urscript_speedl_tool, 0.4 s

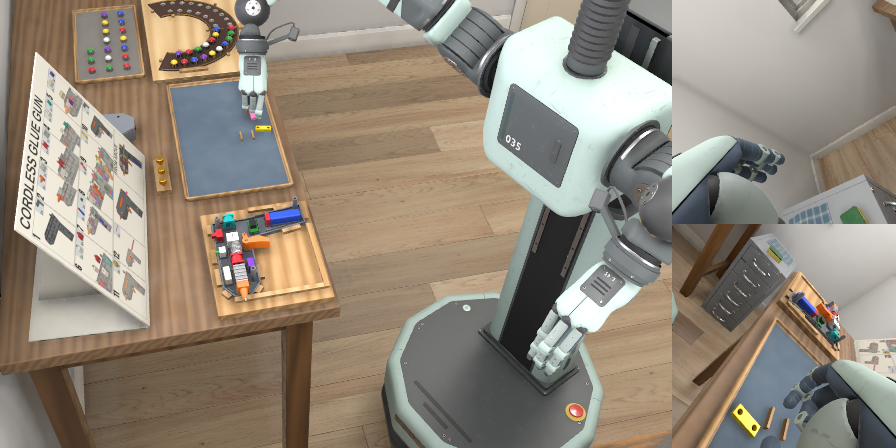R -112 1046 1290, 0 100 1, 3 1 -100, 17, tips 14 18 90, 14 60 91, 5 37 61, -8 34 54. L 313 790 563, 0 100 0, 80 0 60, 81, tips 13 10 103, 18 -89 104, 3 -89 105, -11 -90 102. Base. Camera 1096, 3 73 68, 100 -4 0

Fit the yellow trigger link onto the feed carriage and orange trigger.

speedl(in_tool([0.011, 0.016, 0.040, 0.00, 0.00, -0.02]), a=5) # right
rq_move(217) # right
set_thumb([0.000, 0.008, 0.001]) # right
set_index([0.001, -0.004, 0.001]) # right
set_middle([-0.001, 0.000, 0.004]) # right
set_ring([-0.001, 0.000, 0.004]) # right
speedl(in_tool([0.000, 0.000, 0.000, 0.00, 0.00, 0.00]), a=5) # left
rq_move(0) # left
set_thumb([0.000, 0.000, 0.000]) # left
set_index([0.000, 0.000, 0.000]) # left
set_middle([0.000, 0.000, 0.000]) # left
set_ring([0.000, 0.000, 0.000]) # left
set_base([0.000, 0.000, 0.000])
